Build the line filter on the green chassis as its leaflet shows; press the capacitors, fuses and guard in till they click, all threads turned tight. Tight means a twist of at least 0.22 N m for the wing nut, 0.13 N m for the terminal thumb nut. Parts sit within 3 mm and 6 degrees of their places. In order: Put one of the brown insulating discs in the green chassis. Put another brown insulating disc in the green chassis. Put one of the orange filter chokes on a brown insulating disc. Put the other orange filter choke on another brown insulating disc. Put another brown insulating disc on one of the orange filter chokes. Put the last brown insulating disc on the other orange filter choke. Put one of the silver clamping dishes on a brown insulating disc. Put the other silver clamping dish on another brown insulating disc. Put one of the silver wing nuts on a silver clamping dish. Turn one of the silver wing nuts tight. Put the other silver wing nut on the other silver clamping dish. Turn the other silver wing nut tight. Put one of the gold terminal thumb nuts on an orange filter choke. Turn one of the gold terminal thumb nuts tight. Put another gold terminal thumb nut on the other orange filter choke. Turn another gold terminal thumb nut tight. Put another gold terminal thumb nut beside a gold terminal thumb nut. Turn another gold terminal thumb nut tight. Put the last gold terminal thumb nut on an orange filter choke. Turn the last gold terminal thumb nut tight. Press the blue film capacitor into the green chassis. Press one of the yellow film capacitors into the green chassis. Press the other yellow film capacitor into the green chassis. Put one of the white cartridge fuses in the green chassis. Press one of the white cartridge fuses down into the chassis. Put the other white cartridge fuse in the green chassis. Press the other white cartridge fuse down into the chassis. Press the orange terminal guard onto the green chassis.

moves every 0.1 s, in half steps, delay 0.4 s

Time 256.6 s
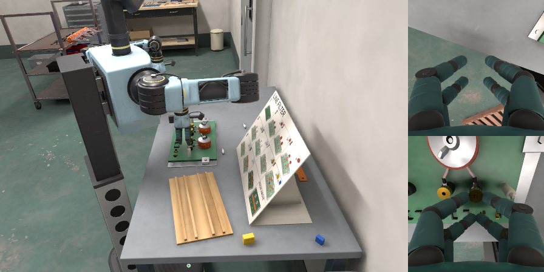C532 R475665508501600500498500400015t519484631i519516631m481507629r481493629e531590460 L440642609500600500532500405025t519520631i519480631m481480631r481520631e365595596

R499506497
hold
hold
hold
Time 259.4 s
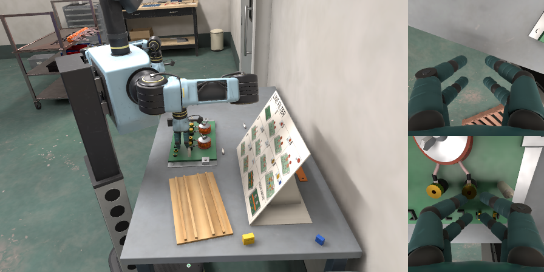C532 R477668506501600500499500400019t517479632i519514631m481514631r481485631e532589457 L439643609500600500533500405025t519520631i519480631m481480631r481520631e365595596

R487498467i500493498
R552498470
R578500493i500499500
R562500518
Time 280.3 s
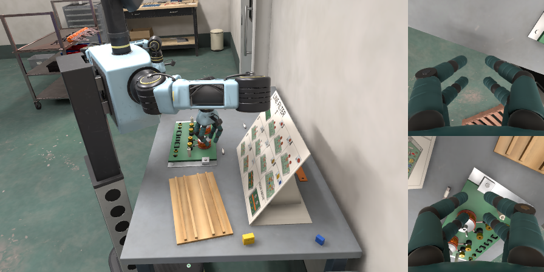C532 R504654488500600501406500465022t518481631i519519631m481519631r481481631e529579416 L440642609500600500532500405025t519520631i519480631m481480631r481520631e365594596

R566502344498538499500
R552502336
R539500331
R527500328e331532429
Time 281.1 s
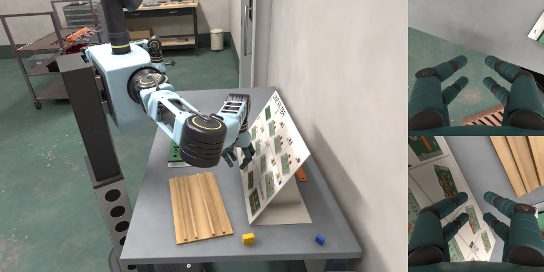C532 R527654445500600501408500540022t518481631i519519631m481519631r481481631e488587376 L440642608500600500532500405025t519520631i519480631m481480631r481520631e365594596

R522500332497550501500e432508502
R538500356497582501500e476508502
R550500383497606501500e509510501
R560502410497622501500e533504499
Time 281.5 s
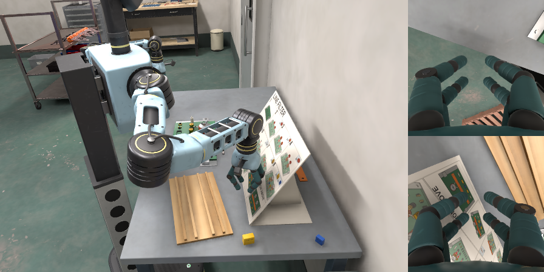C532 R529654415500600502409500541022t518481631i519519631m481519631r481481631e463590373 L440642608500600500532500405025t519520631i519480631m481480631r481520631e365594596

R564500426497628501500e551504500
R577500441497628501500e566502502
R590498453498628499500e580498505
R613500466498628499500e604490512
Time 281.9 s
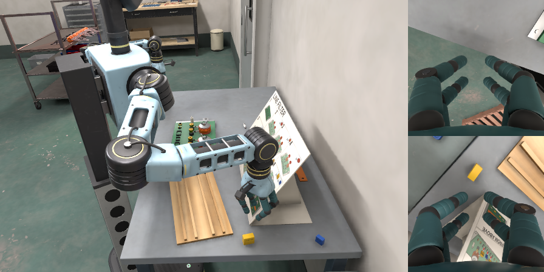C532 R535654392500600502438499578022t518481631i519519631m481519631r481481631e462592373 L440642608500600500532500405025t519520631i519480631m481480631r481520631e365594596

R630500479498628499500e626476523
R644510492497622501500e648464540
R647522503497612501500
R622538509497582498500
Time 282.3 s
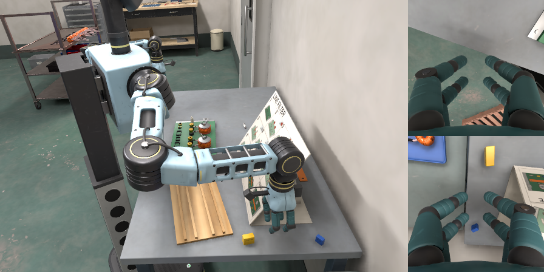C532 R548654382500600501509499600022t518481631i519519631m481519631r481481631e475591373 L440642608500600500532500405025t519520631i519480631m481480631r481520631e365593596

R586548511496548495500
R546540508496520495500
hold
hold
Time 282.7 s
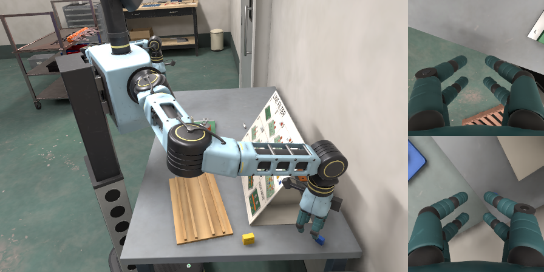C532 R572657380498600502571500571022t518481631i519519631m481519631r481481631e501585382 L440642608500600500532500405025t519520631i519480631m481480631r481520631e365594596

hold
hold
hold
hold
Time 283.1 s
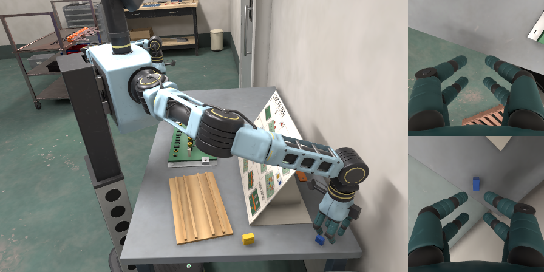C532 R580663382500600500580500560022t518481631i519519631m481519631r481481631e508584387 L441642608500600500532500405025t519520631i519480631m481480631r481520631e365594596

R496498502
R495498504
hold
hold
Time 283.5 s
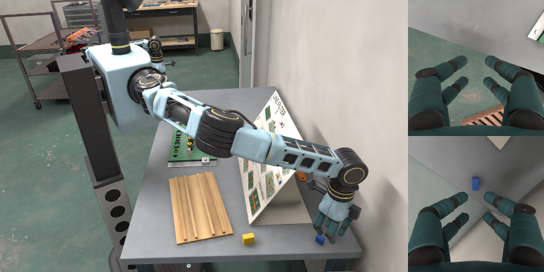C532 R581663382500600500580500560022t518481631i519519631m481519631r481481631e508584387 L441642608500600500532500405025t519520631i519480631m481480631r481520631e365594596

hold
R497514501500502500500
R496530500
R496546500
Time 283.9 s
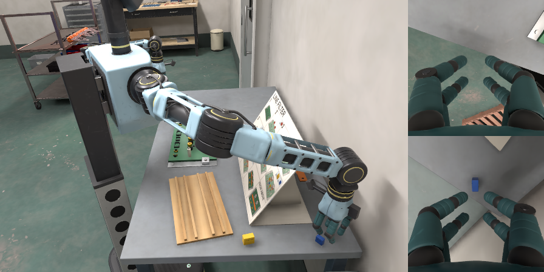C532 R580663382500600500580500560022t518481631i519519631m481519631r481481631e507584387 L440642608500600500532500405025t519520631i519480631m481480631r481520631e365594596

R496552500500502500500
R496546500
R497532501
R497516501
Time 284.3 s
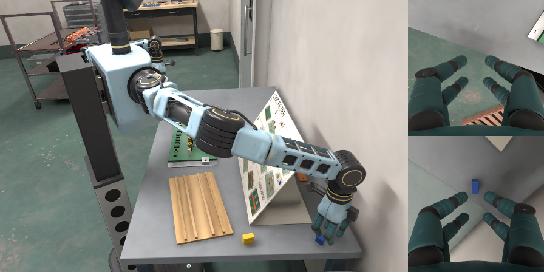C532 R580667382500600500580500559022t518481631i519519631m481519631r481481631e509584388 L440642608500600500532500405025t519520631i519480631m481480631r481520631e365594596

hold
hold
Rt500504500i500496500m500496500r500505500
hold
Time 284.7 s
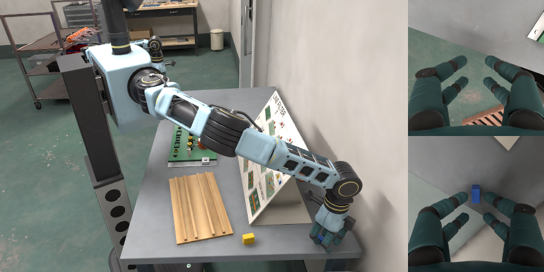C532 R580674382500600500581500559022t518481631i519519631m481519631r481481631e511586390 L441642608500600500532500405025t519520631i519480631m481480631r481520631e365594596

Rt500504500i500496500m500496500r500505500
Rt500504500i500496500m500496500r500505500
Rt500504500i500496500m500496500r500505500
Rt500504500i500496500m500496500r500505500
Rt500499500i500501500m500496500r500505500
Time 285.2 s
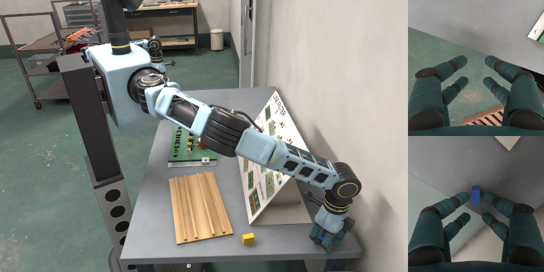C532 R580674382500600500581500559015t518484631i519516631m481516631r481485631e511586390 L440642608500600500532500405025t519520631i519480631m481480631r481520631e365594596

Rt500499500i500501500m500496500r500505500
Rm500496500r500505500
Rm500496500
Rm500496500
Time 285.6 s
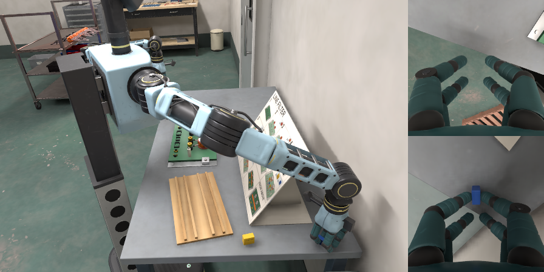C532 R580674382500600500581500559010t518488631i519513631m481512631r481490631e511586390 L440642608500600500532500405025t519520631i519480631m481480631r481520631e365594596

Rt500503499i500496499m500497499r500504498
Rt500509496i500487495m500488494r500513493
Rt500503500i500498500m500496500r500502500
Rt500504498i500493497m500491496r500509496
Rt500509496i500484493m500483492r500517492
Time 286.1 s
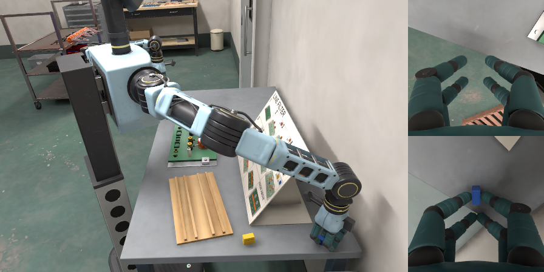C532 R580674382500600500581500559012t518487631i519514631m481508631r481494632e511586390 L440642608500600500532500405025t519520631i519480631m481480631r481520631e365594596

Rt500514493i500478488m500478486r500523486
Rt500513494i500479489m500478487
hold
hold
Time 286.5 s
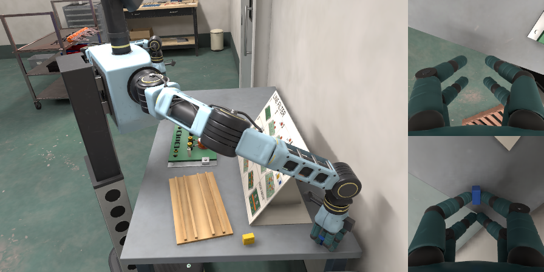C532 R580674382500600500581500559008t518489631i519513631m481506631r481495631e511586390 L440642608500600500532500405025t519520631i519480631m481480631r481520631e365594596

R496470495500498500500
R488442488500492500500
R457412479501468498500
R418402470500440500500
R375416473500424500500e351514422
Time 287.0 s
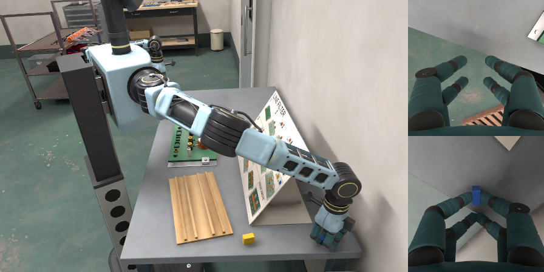C532 R580674382500600500581500559006t518489630i519512630m481506631r481496631e511586390 L440642608500600500532500405025t519520631i519480631m481480631r481520631e365594596

R347442480500422500500e336516436
R333470492499428502500e332514455
R330484509499432502500e332510473
R338494542501430503500e350506491
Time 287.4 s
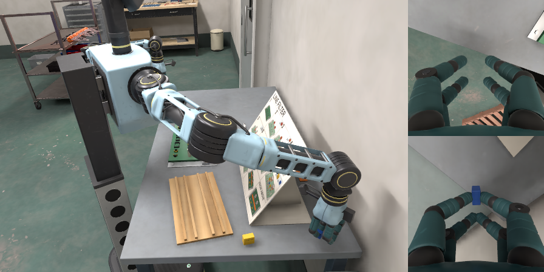C532 R572660379501600500566499575006t518489630i519512630m481506631r481496631e494586378 L441642608500600500532500405025t519520631i519480631m481480631r481520631e365594596

R357498578501426503500e372494501
R393500618501426503500e421490505
R428500646501428503500e477490503
R464500664501432505500e533496496
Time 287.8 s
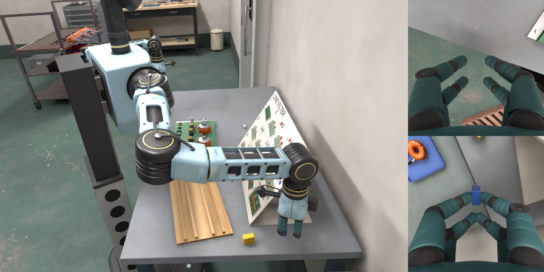C532 R544655378502600500530500595006t518489630i519512630m481506631r481496631e465588372 L440642608500600500532500405025t519520631i519480631m481480631r481520631e365593596

R488500671502436504500e577496494
R500500674502438504500e615498498
R503500676502440501500e641496509
R499500676502438501500e658492523
